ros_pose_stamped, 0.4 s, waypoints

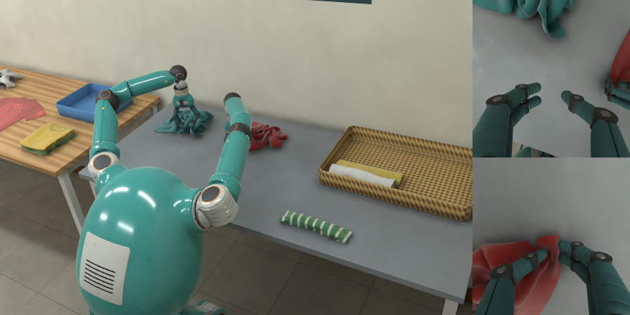R 649 39 17, 1 2 -100, -61 80 1, 16, tips 0 -14 143, 12 19 146, -12 18 146. L 577 234 140, 1 0 -100, 43 -90 1, 30, tips 0 24 145, 12 -24 147, -12 -23 146. Base. Camera -796 -928 1153, 68 46 -56, 50 -86 -10
right_pose: {position: {x: 0.6488, y: 0.0386, z: 0.0174}, orientation: {x: -0.320, y: 0.948, z: 0.006, w: 0.007}}
right_gripper: {position: 0.0158}
right_thumb: {thumb_x: 0.0000, thumb_y: -0.0145, thumb_z: 0.1429}
right_index: {index_x: 0.0115, index_y: 0.0186, index_z: 0.1461}
right_middle: {middle_x: -0.0115, middle_y: 0.0183, middle_z: 0.1464}
left_pose: {position: {x: 0.5774, y: 0.2344, z: 0.1400}, orientation: {x: 0.975, y: 0.223, z: 0.003, w: 0.003}}
left_gripper: {position: 0.0304}
left_thumb: {thumb_x: 0.0000, thumb_y: 0.0242, thumb_z: 0.1454}
left_index: {index_x: 0.0115, index_y: -0.0237, index_z: 0.1465}
left_middle: {middle_x: -0.0115, middle_y: -0.0230, middle_z: 0.1463}
base: {forward: 0.0000, left: 0.0000, turn_left: 0.000}

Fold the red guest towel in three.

right_pose: {position: {x: 0.6494, y: 0.0374, z: 0.0131}, orientation: {x: -0.324, y: 0.946, z: 0.008, w: 0.003}}
right_gripper: {position: 0.0000}
right_thumb: {thumb_x: 0.0000, thumb_y: -0.0004, thumb_z: 0.1378}
right_index: {index_x: 0.0115, index_y: 0.0038, index_z: 0.1412}
right_middle: {middle_x: -0.0115, middle_y: 0.0032, middle_z: 0.1415}
left_pose: {position: {x: 0.5783, y: 0.2344, z: 0.1404}, orientation: {x: 0.973, y: 0.229, z: 0.002, w: 0.003}}
left_gripper: {position: 0.0308}
left_thumb: {thumb_x: 0.0000, thumb_y: 0.0245, thumb_z: 0.1455}
left_index: {index_x: 0.0115, index_y: -0.0234, index_z: 0.1462}
left_middle: {middle_x: -0.0115, middle_y: -0.0233, middle_z: 0.1461}
base: {forward: 0.0001, left: 0.0002, turn_left: 0.000}
